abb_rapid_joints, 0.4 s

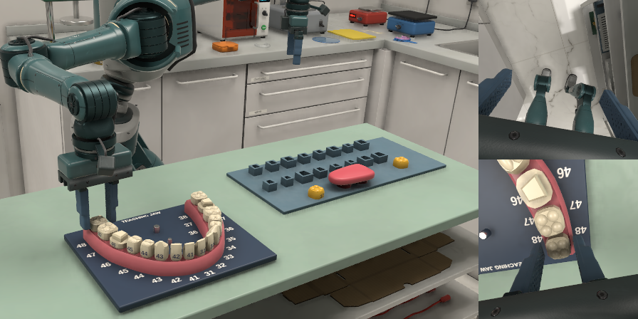R joints 95 138 -91 85 -94 92 4, 2 -703 58, 0 0 -100, -83 -55 0, 37. L joints 99 32 -85 98 -81 99 -113, 454 112 159, 0 0 -100, 0 -100 0, 110. Torso joints 362. Base. Camera 156 -1612 560, 8 92 -39, 100 -7 5
T_ROB_R: MoveAbsJ [95.4,137.5,-91.1,85.0,-94.2,92.3,4.1], vmax, fine, tool0;
T_ROB_R: g_MoveTo 36.8;
T_ROB_L: MoveAbsJ [98.6,32.2,-84.8,98.2,-81.3,98.5,-113.0], vmax, fine, tool0;
T_ROB_L: g_MoveTo 110.0;
Set_torso [361.9];
Set_base [0.0,0.0,0.0];

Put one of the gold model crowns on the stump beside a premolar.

T_ROB_R: MoveAbsJ [92.7,136.9,-83.9,84.7,-92.7,97.8,4.1], vmax, fine, tool0;
Set_base [0.0,-0.1,0.0];
